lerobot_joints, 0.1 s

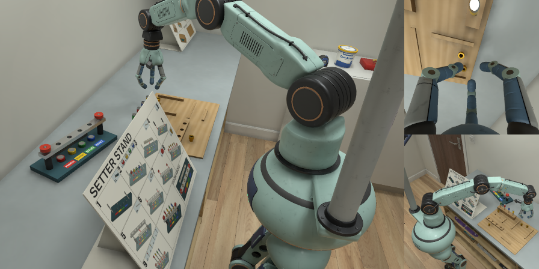R joints 38 63 49 3 65 -22, 533 -418 110, -1 1 -100, 96 -29 -1, 37, tips 0 -27 147, 23 13 146, -23 13 146. Torso joints 317. Base. Camera 172 728 688, 10 -83 -56, -98 -18 10
{"j1.pos": 37.8, "j2.pos": 63.5, "j3.pos": 48.7, "j4.pos": 3.3, "j5.pos": 65.1, "j6.pos": -22.1, "grip.pos": 26, "thumb_x.pos": 0.0, "thumb_y.pos": -26.7, "thumb_z.pos": 146.7, "index_x.pos": 23.3, "index_y.pos": 12.8, "index_z.pos": 146.5, "middle_x.pos": -22.6, "middle_y.pos": 13.1, "middle_z.pos": 146.4, "t1.pos": 316.9, "forward.pos": 0.0, "left.pos": 0.0, "turn_left.pos": 0.0}

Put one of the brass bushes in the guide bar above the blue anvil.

{"j1.pos": 39.9, "j2.pos": 67.2, "j3.pos": 43.8, "j4.pos": 3.0, "j5.pos": 66.3, "j6.pos": -32.5, "grip.pos": 26, "thumb_x.pos": 0.0, "thumb_y.pos": -27.1, "thumb_z.pos": 146.2, "index_x.pos": 23.9, "index_y.pos": 13.1, "index_z.pos": 146.5, "middle_x.pos": -23.1, "middle_y.pos": 13.0, "middle_z.pos": 147.1, "t1.pos": 316.9, "forward.pos": 0.1, "left.pos": 0.0, "turn_left.pos": 0.0}
